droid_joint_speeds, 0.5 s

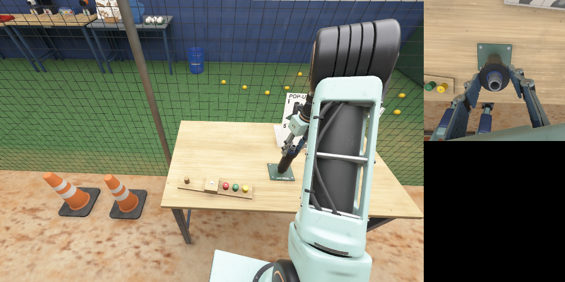R joints -6 41 -22 94 19 48 130, 557 -87 178, 0 0 -100, 45 -89 0, 56. Torso joints 442. Base. Camera -3 151 778, 66 14 -74, 21 -98 0

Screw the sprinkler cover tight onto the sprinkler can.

[-0.03, 0.01, -0.05, 0.00, 0.03, 0.02, 0.18, 0.70, 0.000, 0.000, 0.000, 0.000]
